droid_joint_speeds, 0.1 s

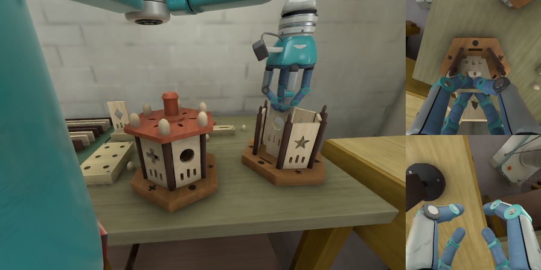R joints 81 74 -59 117 103 -97 -25, 421 -284 235, -1 -1 -100, 5 100 -1, 39, tips 0 -26 123, 26 0 123, 0 26 123, -26 0 123. L joints 81 59 -69 102 92 -89 8, 497 233 165, 2 0 -100, -62 78 -2, 5, tips 0 9 122, 10 0 122, 0 -9 123, -10 0 123. Torso joints 427. Base. Head 52 24. Camera 156 72 254, 56 72 -42, 78 -62 -2

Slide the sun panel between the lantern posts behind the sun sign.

[0.00, 0.00, 0.00, 0.00, 0.00, 0.00, 0.00, 0.69, 0.000, 0.000, 0.000, 0.000, 0.000, 0.000, 0.000, 0.000, 0.000, 0.000, 0.000, 0.000, -0.08, -0.03, 0.03, -0.33, 0.34, -0.16, -0.32, 1.00, 0.000, 0.000, 0.000, 0.000, 0.000, 0.000, 0.000, 0.000, 0.000, 0.000, 0.000, 0.000, 0.000, 0.000, 0.000, 0.00, 0.00, 0.00]
